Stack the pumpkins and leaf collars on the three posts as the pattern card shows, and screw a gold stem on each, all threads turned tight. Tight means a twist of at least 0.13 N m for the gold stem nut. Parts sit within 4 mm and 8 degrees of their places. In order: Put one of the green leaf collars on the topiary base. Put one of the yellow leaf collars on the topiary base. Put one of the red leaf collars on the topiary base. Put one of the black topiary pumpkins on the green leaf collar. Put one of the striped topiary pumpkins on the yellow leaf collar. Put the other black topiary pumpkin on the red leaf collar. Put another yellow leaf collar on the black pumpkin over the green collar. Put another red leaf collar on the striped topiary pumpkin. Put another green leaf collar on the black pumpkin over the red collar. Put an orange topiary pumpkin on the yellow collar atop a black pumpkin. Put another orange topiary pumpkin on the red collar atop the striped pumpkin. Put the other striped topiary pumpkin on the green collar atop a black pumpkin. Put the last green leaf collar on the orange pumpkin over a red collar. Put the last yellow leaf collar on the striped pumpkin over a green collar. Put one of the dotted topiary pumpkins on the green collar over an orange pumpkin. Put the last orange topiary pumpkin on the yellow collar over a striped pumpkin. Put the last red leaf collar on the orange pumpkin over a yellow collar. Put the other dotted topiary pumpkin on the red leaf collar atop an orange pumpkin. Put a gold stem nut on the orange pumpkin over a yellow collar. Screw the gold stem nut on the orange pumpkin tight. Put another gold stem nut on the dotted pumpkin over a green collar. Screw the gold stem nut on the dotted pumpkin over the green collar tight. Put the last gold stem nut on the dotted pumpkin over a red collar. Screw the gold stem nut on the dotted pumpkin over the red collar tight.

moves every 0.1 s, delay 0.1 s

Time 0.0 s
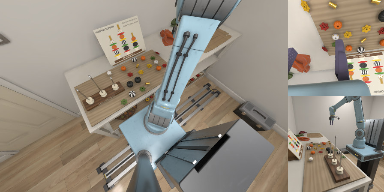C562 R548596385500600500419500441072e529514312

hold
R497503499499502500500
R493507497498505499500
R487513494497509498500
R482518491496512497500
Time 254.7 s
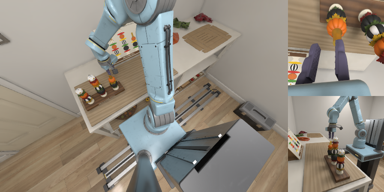C562 R448621354497600500448498414027e504519324

R541521509498486504500e526502511
R544522509498486504500e526503512
R543521508498485504500e527504514
R543521508498485504500
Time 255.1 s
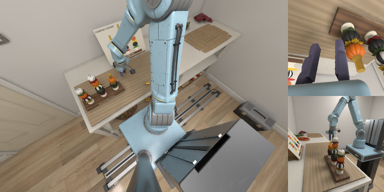C562 R468631359492599494471492405027e517520330

R543521508498486504500
R543521508497486503500
R544521509497485503500
R544521509497485503500
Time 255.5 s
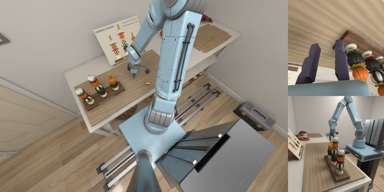C562 R487641362488599488493487401027e531525338

R543520508497486503500
R543520508497486502500
R544521508496486502500
R540520507497487502500
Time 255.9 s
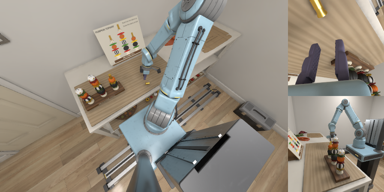C562 R503648366488597481513483402027e543531343

R534519507497489502500
R522518504498492501500
R511517502
R503510500
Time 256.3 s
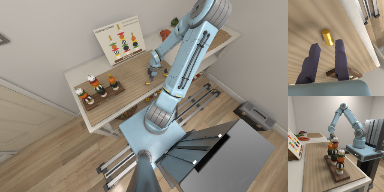C562 R516657368488596476527479406027e554539349

R501504500
hold
hold
R493508500500501500500
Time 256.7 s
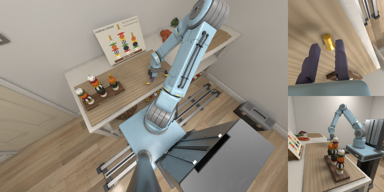C562 R516658368489596476527480406027e555541351

R487516499500502500500
R485519497500502500500
R488517495
R491513497
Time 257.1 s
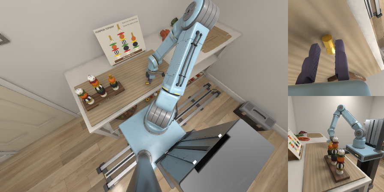C562 R511665367488596476525479405027e551544356

R494509500
R497505502
R498502502
hold
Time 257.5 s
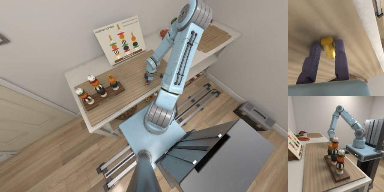C562 R509668367488596476525480405027e548547360

R499502501
R499502501500500500483
hold
hold
hold
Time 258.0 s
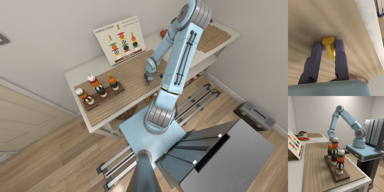C562 R509668367488596477524480405018e548547360

R500500500
hold
hold
hold
R500491500
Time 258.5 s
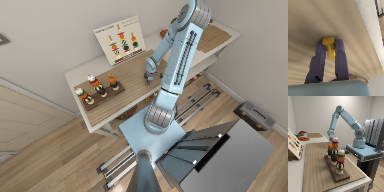C562 R509668367488596476524480405017e548547360

R498480499500499499500
R493470494501496497500e493477480
R486466489502493494500e481471476
R479467484504489491500
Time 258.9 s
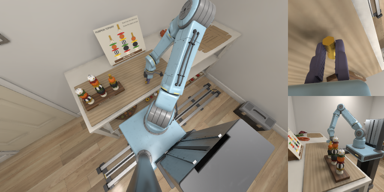C562 R507661366491597477526480406017e547541355

R473472480505486489500
R470475478506485488500
R471477478507486488500
R471478478508486489500
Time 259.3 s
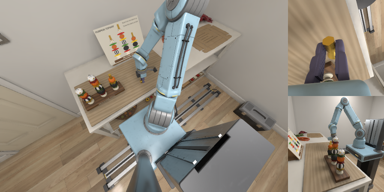C562 R497648358509598484541482411017e529528344

R470478480508486489500
R470478480508486490500
R469478480509486490500
R469479481509486490500
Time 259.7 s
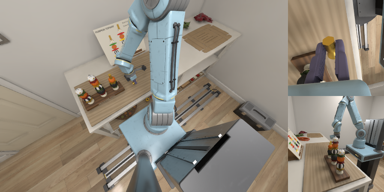C562 R484638349527596501556485419017e512521331

R468479482510486490500
R468480482510486491500e477498487
R467480482510486492500
R466481484511486492500
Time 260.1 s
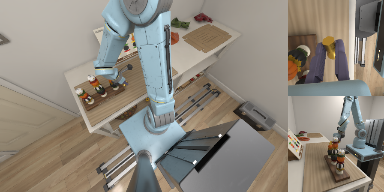C562 R470629341538590522570487430017e501519323

R466482484512486492500
R465483485512487493500
R465484486512487494500
R464485487513487494500
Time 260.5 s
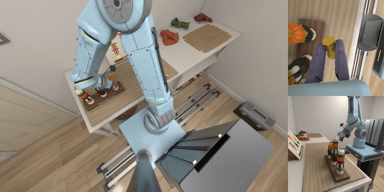C562 R456621333540580545582490444017e490520318

R464486487513487495500
R463487488513486495500
R463489490513486495500
R463491491514487496500e470513488
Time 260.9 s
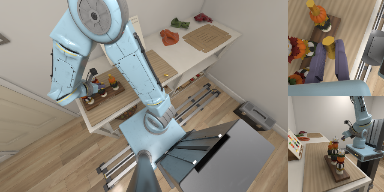C562 R440614328535566566591493459017e477524313

R463493492514487497500
R462495493514487498500
R462496493514488499500
R462498494514487499500
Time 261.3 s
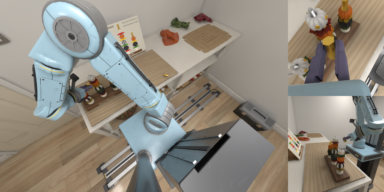C562 R422611324521547586597495478017e462531304

R462499495514487499500
R462500496514487500500
R462501496514488501500
R465502497513489502500e479518486
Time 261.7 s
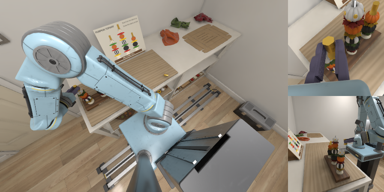C562 R407610321507530595600497494017e454536297

R469503498512490502500e482517489
R476503499509492501500
R483502499506494501500
R491501500503496501500
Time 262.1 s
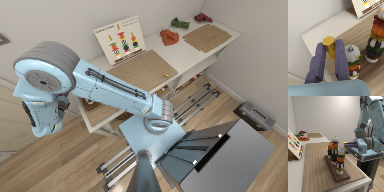C562 R394611320493514599600500507017e446543292

hold
R500500500
hold
R502500501
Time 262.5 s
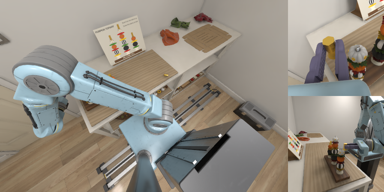C562 R391611320489511599599500511017e445544291

R510499504
R518499508
R522499511
R521500511
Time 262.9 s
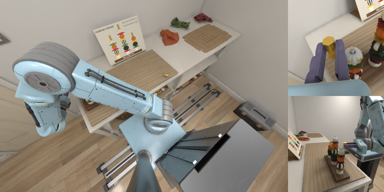C562 R396611322489511599599500511017e448541293

R515501507
R509502504
R504503502
R501505501
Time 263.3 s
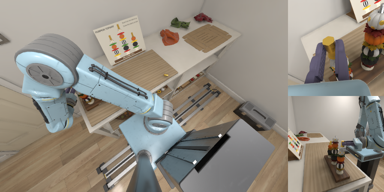C562 R402612325489511599599500511017e450539294

R500507500
R500508499e494506503
R500507499
R499506500
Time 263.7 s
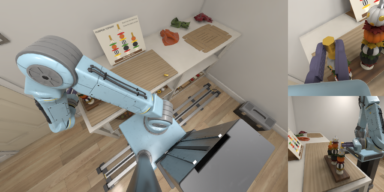C562 R402614325489511599599500511017e448541295

R499506501
hold
hold
R500499499
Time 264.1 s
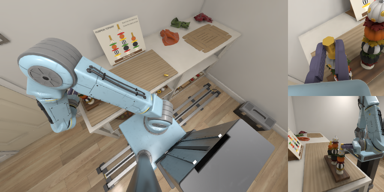C562 R402616325489511599599500511017e447542295

R500499499501500500510
hold
hold
hold
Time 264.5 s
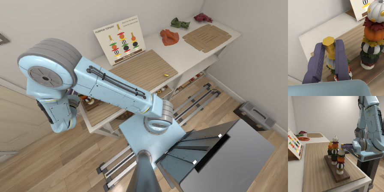C562 R402616325489510599599500511027e447542295

R500500500
R502500500
R504500500499500500500
R504500500494498499500
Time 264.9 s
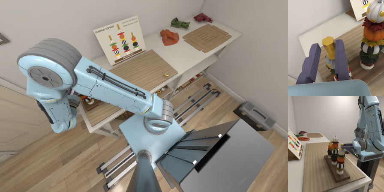C562 R403616325489510599599500511027e447542295

R501501501489496498500
R500502503482495497500
R499502503477493496500
R499502503473491495500e535480537
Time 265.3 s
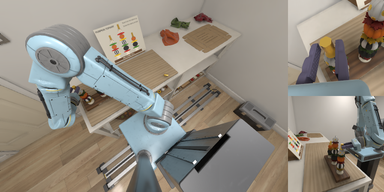C562 R403617326484530594599499517027e453538301

R499502502471490494500
R499502502470490493500
R500502501471490492500
R499502500471490490500e530497535
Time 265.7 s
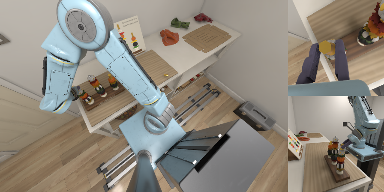C562 R403618326477567570595499532027e468530316

R499501500471490489500
R499500501471490488500
R499500500472490487500e512517541
R499501500474490487500
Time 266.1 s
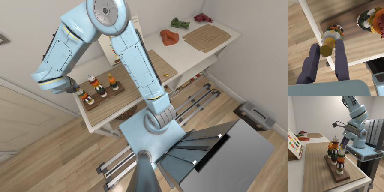C562 R403618326485595529588499547027e479533335

R500501500477492488500
R501500500483494490500
R500501500488495492500
R500501500493497495500
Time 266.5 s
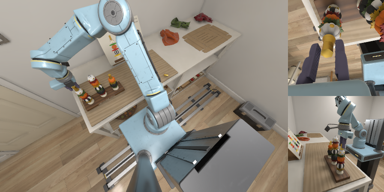C562 R403618326498600502583500556027e478540345

hold
hold
hold
R499501498
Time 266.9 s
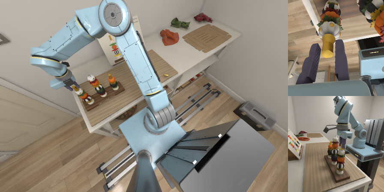C562 R403618326500600500582500557027e478541346

R498501497500501500483
R498501498500502500500
R499501499500507500500
R500501498501525500500e498485479
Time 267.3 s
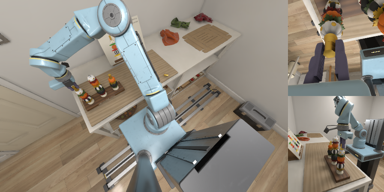C562 R402618325500600500584500555018e477541345

R501501497501544500500e497473461
R501501496500553500500
R500501496500554500500
R499501497500553500500
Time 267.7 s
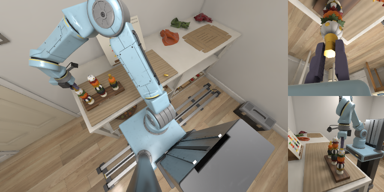C562 R402618324500600500600500494017e476534334

R499501497500553499500
R498501497500554499500
R498501498500555499500
R497501498500556499500
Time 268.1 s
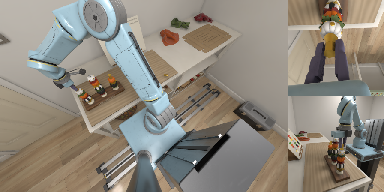C562 R401618323500600500565500424017e475531327

R497501499500556499500
R497501500500556499500
R497501500500556499500
R497501501500555499500
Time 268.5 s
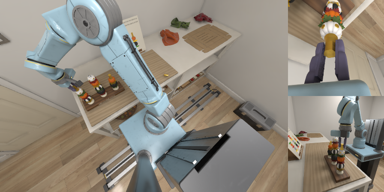C562 R400618322499600500477500403017e472529318

R498501502500555499500
R498501502500556499500
R499501503500556499500
R500501503500556500500
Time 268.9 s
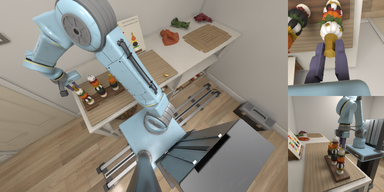C562 R398618323500600500418500442017e470528314

R500501503500556500500
R501501503499556500500
R501502503499556500500
R502502503500555500500e497500492
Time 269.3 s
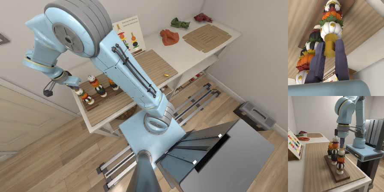C562 R398618325500600500403500523017e468528308

R503502503500555500500
R503502502499555500500
R504502501500554500500
R503501501500536500500
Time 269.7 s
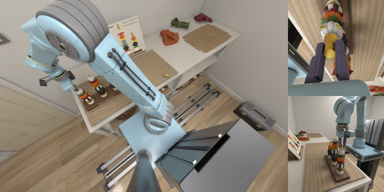C562 R399618326500600500450500587017e466528304

R501501500500515500500
hold
hold
R500501500500498500510
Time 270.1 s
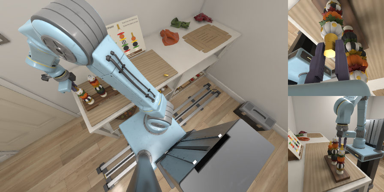C562 R400618326500600500472500596017e466527301

R499501500500493500500
R497501500500473500500
R494501500500454500500
R494501499500445500500
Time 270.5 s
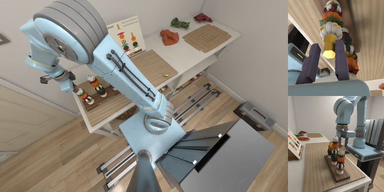C562 R399618326500600500447500585027e466528303

R495500496500443500500
R497499494500443500500
R498500494500444500500
R500500494500443500500
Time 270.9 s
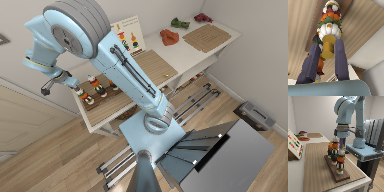C562 R397618325500600500401500516027e467528308

R501500494500444500500
R502500494500443500500
R504501495500444500500e506501515
R505500495500443500500
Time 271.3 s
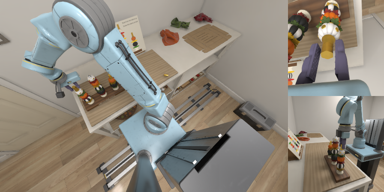C562 R398619322500600500430500429027e469529315

R506500497500443500500
R506500498500444500500
R506500499500445500500
R506500500500446500500
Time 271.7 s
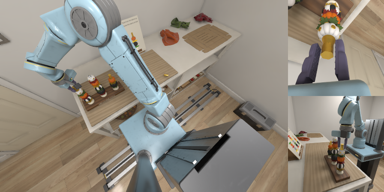C562 R400619321500600500496500400027e472529319

R506500501500445500500
R506500503500445500500
R505500505500447501500
R504500505500447501500e507506519
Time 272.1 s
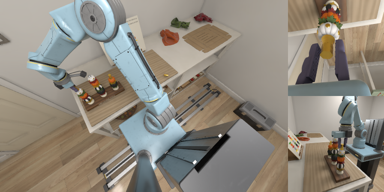C562 R403619322500600500571500429027e474530325

R503500506500447500500
R501500506500448500500
R499500505500448500500
R497500504500447500500
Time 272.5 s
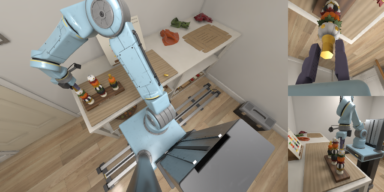C562 R404618324500600500600500500027e477532332

R495500504500455500483
R497500502500477500500
R499500500500501500500
R500500497500527500500
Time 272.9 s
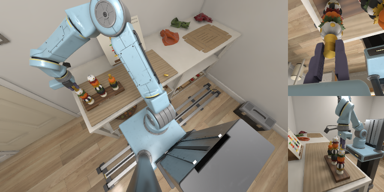C562 R402618325500600500588500548018e477536337

R501500496500545500500
R500500496500552500500
R500500496500554500500e497494487
R499500496500554500500
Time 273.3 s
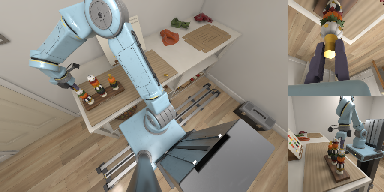C562 R402619324500600500599500485017e476533332

R498500496500554500500
R497500497500554500500
R497500497500554500500
R497501498500554500500
